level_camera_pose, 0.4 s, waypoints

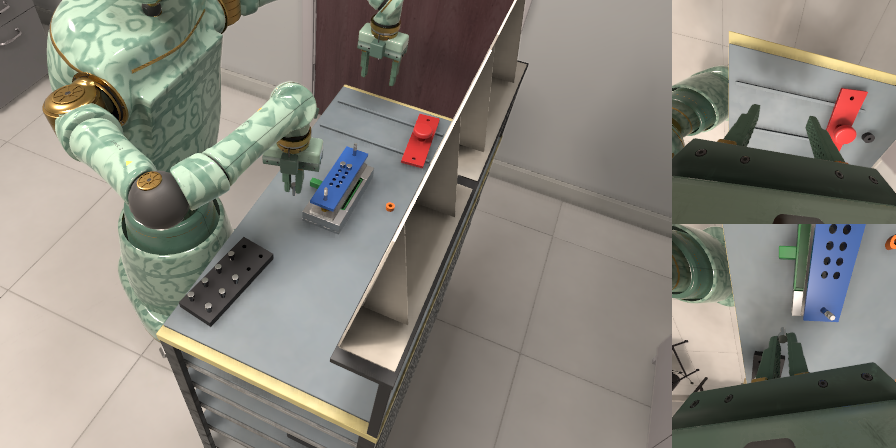R -50 854 800, -1 100 0, 99 1 -16, 12. L 146 855 1187, -1 100 0, 91 1 -42, 65. Base. Camera 984, 3 77 63, 100 -4 0
R488714450499600500599501484012 L536714547499600500591501458065 B500500500

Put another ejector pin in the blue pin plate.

R505712465501600500598499480009 L536714547499600499591501458065
